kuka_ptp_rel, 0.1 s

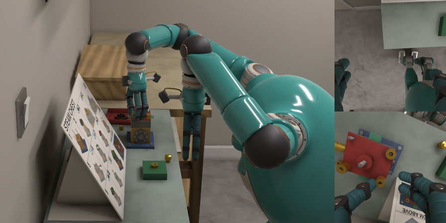R joints 133 61 -78 101 110 -95 -49, 492 -105 119, 0 -1 -100, -49 87 -1, 35, tips 0 -30 147, 12 22 146, -12 21 147. L joints 142 106 -67 125 -48 113 -30, 318 309 219, 0 -1 -100, 0 -100 1, 126, tips 0 75 145, 12 -74 147, -12 -74 147. Torso joints 353. Camera 350 1574 792, 2 -93 -36, -100 -4 4

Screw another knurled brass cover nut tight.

R: PTP_REL {A1 -0.59, A2 0.80, A3 0.03, A4 -0.87, A5 -0.40, A6 -0.33, A7 -1.75}
R: GRIP(23.4)
R: SET_thumb({thumb_x 0.0, thumb_y 2.1, thumb_z -1.2})
L: PTP_REL {A1 -0.15, A2 -0.18, A3 -0.13, A4 -0.20, A5 -0.20, A6 -0.07, A7 -0.12}
